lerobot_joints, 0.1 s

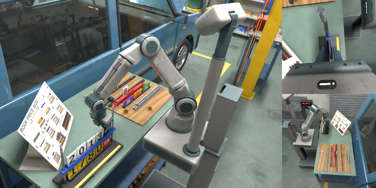R joints -31 33 28 109 -29 65 -14, 352 300 1018, 0 -38 -93, -100 1 0, 28. Torso joints 599. Base. Camera -256 1067 1905, 40 -72 -56, -84 -53 9
{"j1.pos": -30.6, "j2.pos": 32.7, "j3.pos": 28.2, "j4.pos": 108.5, "j5.pos": -29.1, "j6.pos": 65.3, "j7.pos": -14.1, "grip.pos": 25, "t1.pos": 599.5, "forward.pos": 0.0, "left.pos": 0.0, "turn_left.pos": 0.0}

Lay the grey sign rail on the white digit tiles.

{"j1.pos": -30.5, "j2.pos": 32.3, "j3.pos": 28.4, "j4.pos": 108.4, "j5.pos": -28.9, "j6.pos": 65.6, "j7.pos": -14.3, "grip.pos": 25, "t1.pos": 599.6, "forward.pos": 0.0, "left.pos": 0.0, "turn_left.pos": 0.0}
